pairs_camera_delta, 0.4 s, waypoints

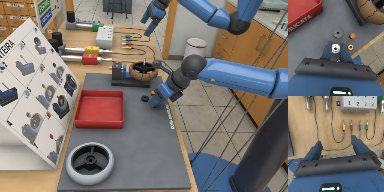R 7 -340 1101, -50 58 64, -16 -79 59, 94. L 42 18 828, -47 46 75, 65 -40 65, 28. Camera 532, 10 -81 -59

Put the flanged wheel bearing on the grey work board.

R: position x=+0 y=+0 z=+0 | L: position x=+0 y=+1 z=+1 rotation rx=-0.1 ry=+0.1 rz=+0.1 grip=+16
